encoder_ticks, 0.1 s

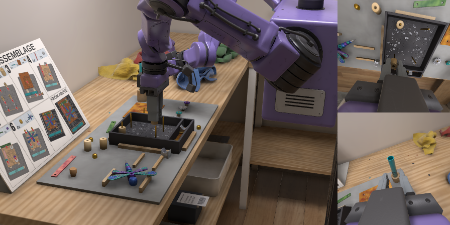R joints 129 36 27 131 -134 -83 157, 540 -236 110, 86 -21 -46, -24 -97 0, 32. L joints 128 24 49 114 -45 -68 87, 424 80 98, 0 0 -100, -2 -100 0, 19. Torso joints 685. Base. Camera 11 1278 597, 28 -89 -36, -95 -30 1
3512,2457,2353,3533,527,1106,3837,32,3501,2319,2605,3343,1540,1271,3041,19,685,0,0,2048

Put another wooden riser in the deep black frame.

3512,2457,2353,3533,528,1106,3837,32,3505,2318,2602,3346,1540,1280,3055,14,685,0,0,2048
